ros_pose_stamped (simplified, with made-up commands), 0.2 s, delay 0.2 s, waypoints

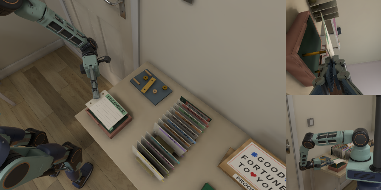R 319 -279 88, -81 -58 -9, -4 -10 99, 2. Base. Camera 56 -579 676, 49 17 -86, 35 -94 2
pose: {position: {x: 0.3190, y: -0.2789, z: 0.0881}, orientation: {x: 0.667, y: -0.318, z: -0.327, w: 0.589}}
gripper: {position: 0.0015}
base: {forward: 0.0000, left: 0.0000, turn_left: 0.000}

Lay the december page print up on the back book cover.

pose: {position: {x: 0.3168, y: -0.2795, z: 0.0861}, orientation: {x: 0.667, y: -0.326, z: -0.323, w: 0.586}}
gripper: {position: 0.0002}
base: {forward: -0.0001, left: -0.0001, turn_left: 0.000}
